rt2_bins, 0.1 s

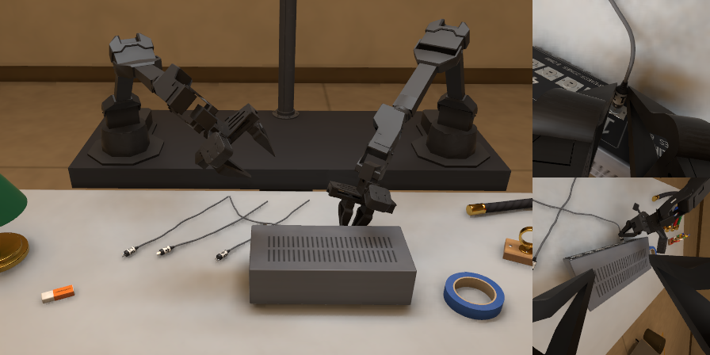R 504 -73 1027, -13 69 -72, -5 72 70, 66. L 466 121 831, 23 -31 -92, -3 95 -32, 13. Camera 1416 -50 1516, -87 -1 -50, -1 100 0

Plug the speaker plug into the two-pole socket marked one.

0 128 128 128 128 128 128 1 128 128 128 128 130 128 224
